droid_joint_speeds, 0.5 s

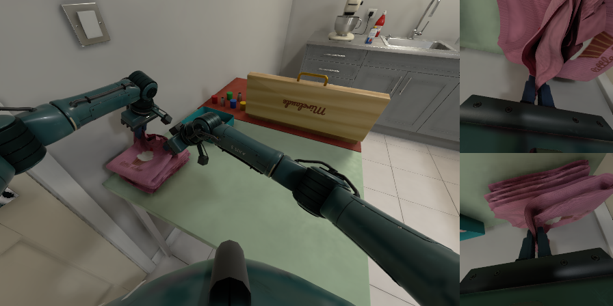R joints 60 -6 -62 62 -121 48 -8, 568 207 921, 33 72 -62, -89 46 6, 7. L joints 84 30 -87 59 60 -92 -88, 630 324 926, 14 40 -90, -90 44 5, 7. Torso joints 382. Base. Head 0 43. Camera 112 0 1315, 73 0 -68, 0 -100 0

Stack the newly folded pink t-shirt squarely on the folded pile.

[-0.03, -0.03, 0.04, -0.21, 0.16, -0.08, -0.24, 0.95, -0.05, -0.20, -0.02, -0.36, -0.01, 0.08, -0.13, 0.96, 0.000, 0.000, 0.000, 0.000, 0.00, 0.00]
